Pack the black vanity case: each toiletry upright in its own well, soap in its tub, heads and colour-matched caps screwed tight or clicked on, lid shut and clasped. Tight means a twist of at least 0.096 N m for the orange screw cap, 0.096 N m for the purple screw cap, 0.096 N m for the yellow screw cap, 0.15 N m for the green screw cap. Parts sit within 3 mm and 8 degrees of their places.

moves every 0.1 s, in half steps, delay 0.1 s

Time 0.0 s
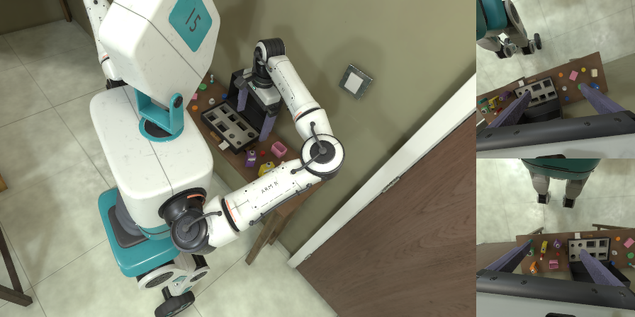C554 R536670406500600500451500587128e561616336 L486668480500600500451500587128e412608470

hold
B500500502
B500500507
B500500513
B500500520
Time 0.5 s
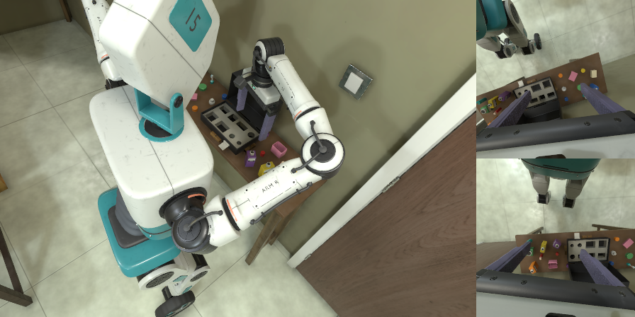C554 R535670407500600500450500587128e561616337 L484668480500600500450500587128e411608470

B500500527
R499500502 B500500533
L497500500 B500500539
B500500545
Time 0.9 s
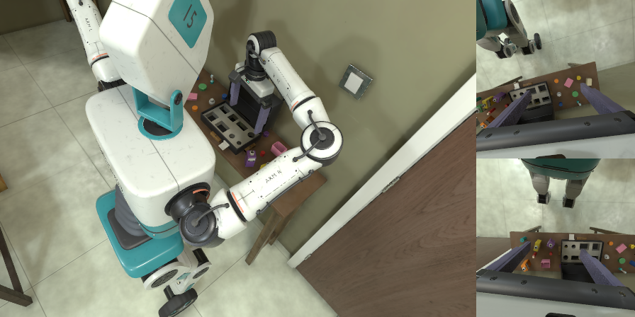C554 R530670413500600500443500582128e562616345 L473668482500600500443500582128e402608466

B500500550
B500500555
B500500560
B500500565
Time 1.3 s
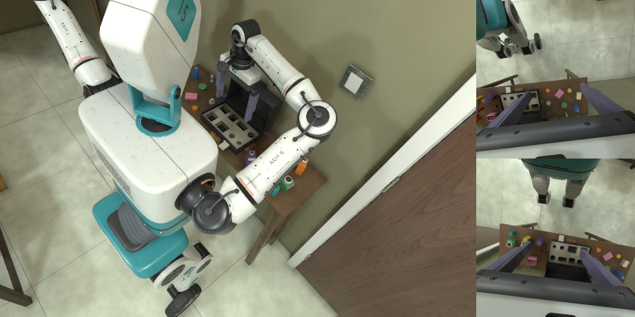C554 R519670424500600500430500572128e562616361 L452668482500600500430500572128e385609456

B500500569
B500500572
L498500499 B500500575
B500500578
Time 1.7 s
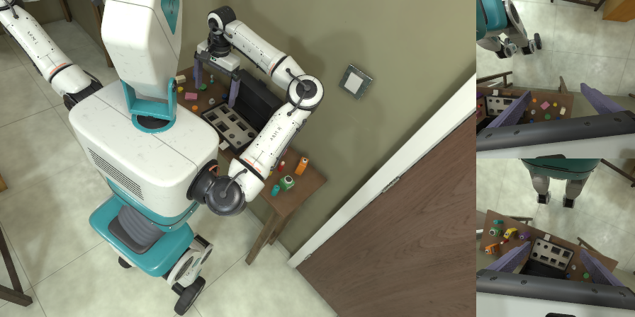C554 R503670435500600500417500555128e558616383 L424668478500600500416500555128e365609438

R497500500 B500500580
B500500581
R500500500 B500500582
B500500583
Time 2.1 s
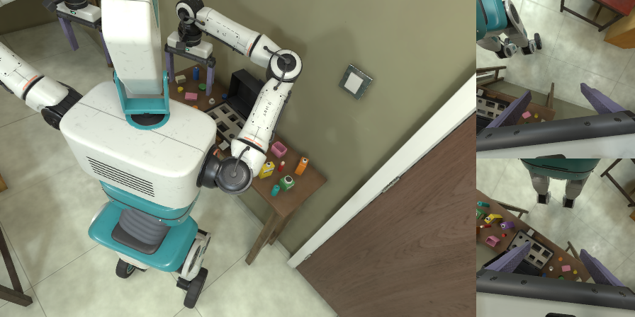C554 R481670444500600500406500533128e548616406 L394668465500600500405500533128e347609412

B500500583
B500500582
B500500581
B500500580
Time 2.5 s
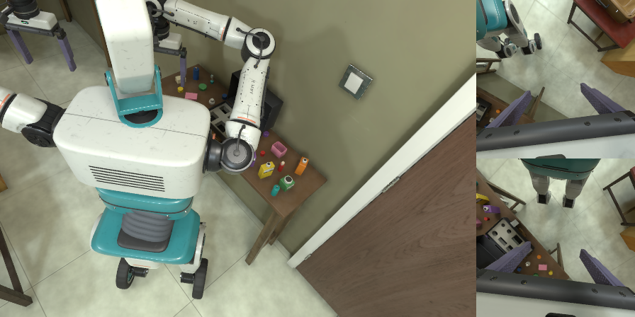C554 R457670446500600500400500508128e531616427 L368668445500600500400500508128e336609382

B500500578
B500500575
B500500571
B500500567
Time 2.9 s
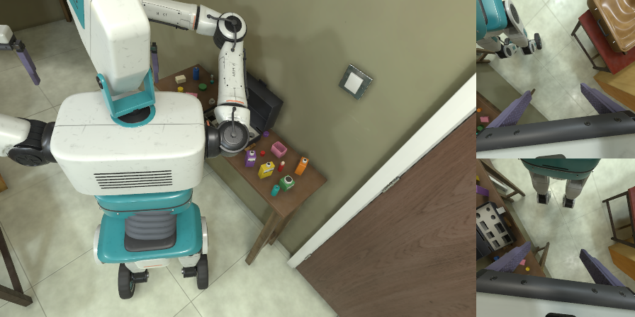C554 R435670443500600500401500484128e512616442 L349668421500600500401500484128e332609352

B500500563
B500500559
B500500555
B500500549
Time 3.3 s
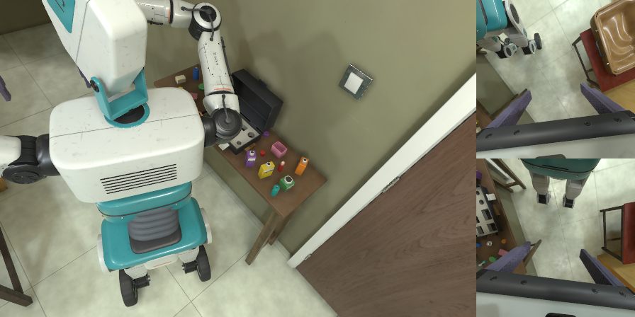C554 R420670438500600500405500468128e493616451 L339668402500600500405500467128e335609327

L499500502 B500500543
R502500501 B500500537
L502500501 B500500532
L502500501 B500500525
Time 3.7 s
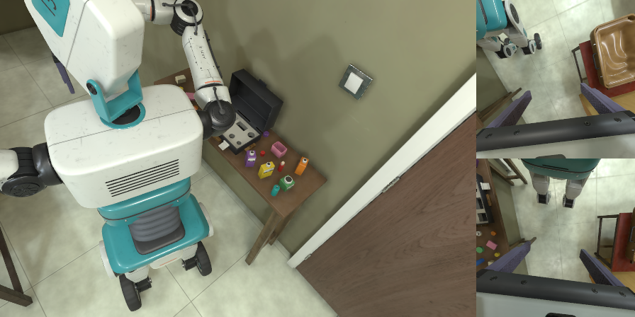C554 R408670431500600500411500454128e479616455 L333668383500600500411500454128e340609310

B500500518
B500500512
R502500501 L500500503
B506500501
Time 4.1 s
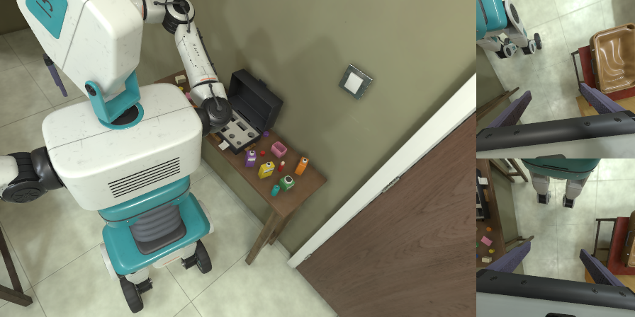C554 R404670429500600500414500449128e473616456 L332668377500600500414500449128e343609303

B520500500
B535500500
B547500500
B553500500
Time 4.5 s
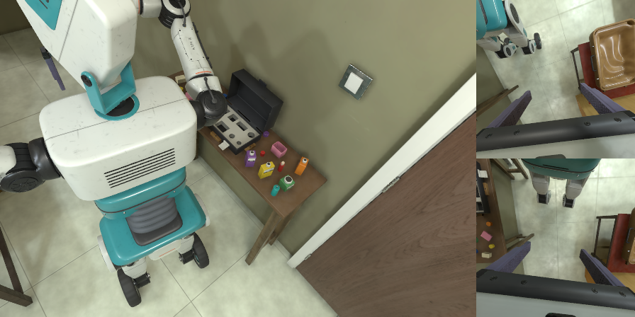C554 R399670438500600500414500449128e469616463 L326668386500600500414500449128e339608310

L500500500 B554500500
B549500500
B539500500
B525500500
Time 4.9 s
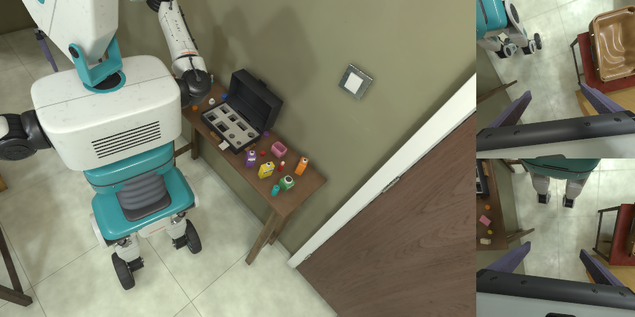C554 R387671458500600500414500449128e458616483 L315668406500600500414500449128e327608330

B510500500
B501500497
B498500490
B499500481
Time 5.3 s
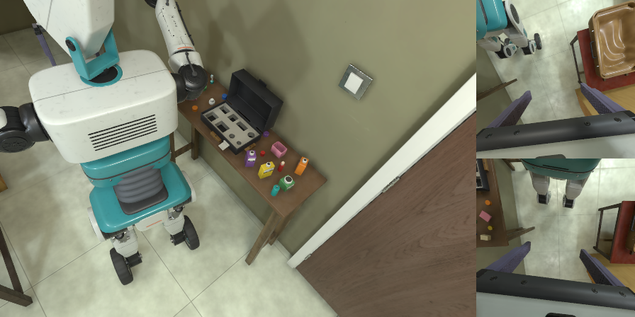C554 R385670462500600500414500450128e454616489 L312668410500600500414500449128e324608337

B500500473
L500500503 B501500466
B501500460
R502500501 B500500453
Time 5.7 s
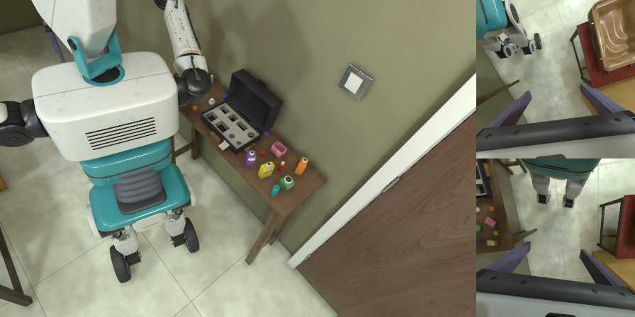C554 R393670466500600500409500458128e463616487 L316668422500600500409500458128e320608346

B500500447
L502500501 B500500441
B500500436
B500500431
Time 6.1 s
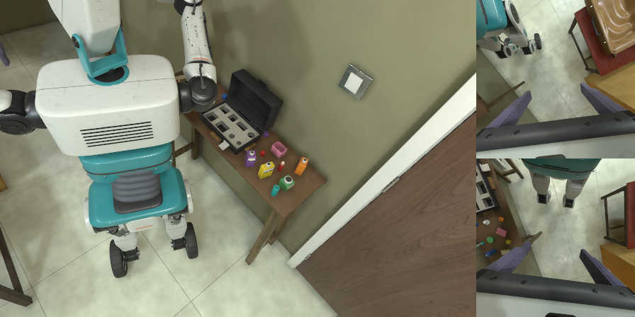C554 R407670473500600500403500474128e479616482 L324668443500600500404500474128e315608366

B500500427
B500500424
B500500422
R501500498 B500500420
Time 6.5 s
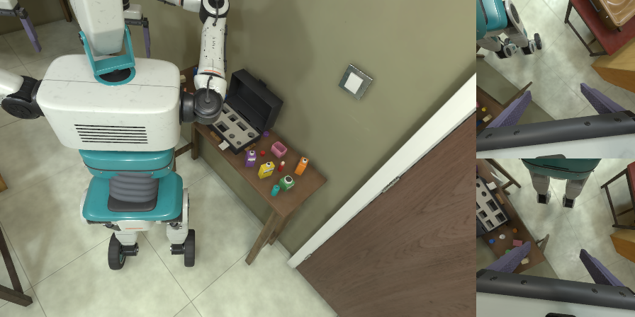C554 R425670478500600500400500494128e499616471 L337668465500600500400500493128e314608394

B500500418
B500500418
B500500419
B500500420
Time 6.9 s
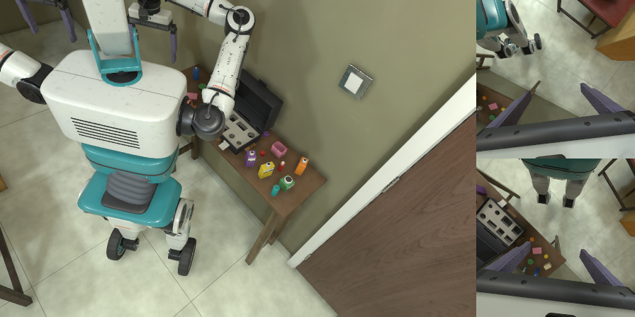C554 R452670478500600500402500522128e519616453 L363668490500600500402500521128e320608425

B500500421
B500500423
B500500427
B500500431
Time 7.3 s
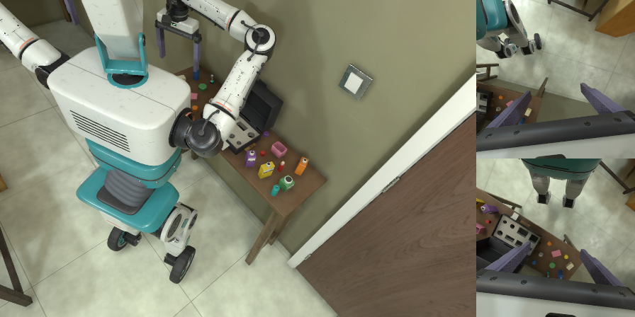C554 R474670472500600500410500544128e533616432 L391668505500600500410500544128e333608453

B500500435
B500500440
B500500446
B500500452
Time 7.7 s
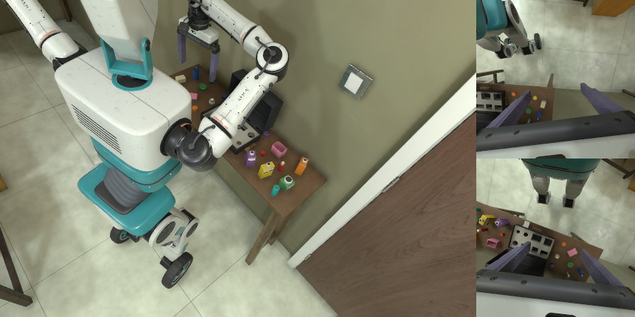C554 R490670464500600500421500561128e540616412 L415668513499600500421500561128e349608473

B500500458
R499500502 B500500465
B500500473
L497500500 B500500480
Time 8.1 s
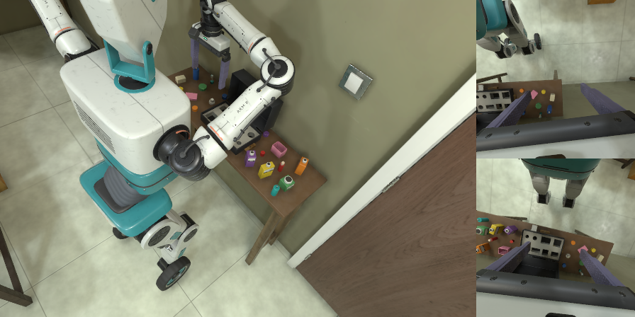C554 R498670458500600500428500569128e543616399 L429668515499600500428500569128e361608484

B500500488
L497500500
hold
hold
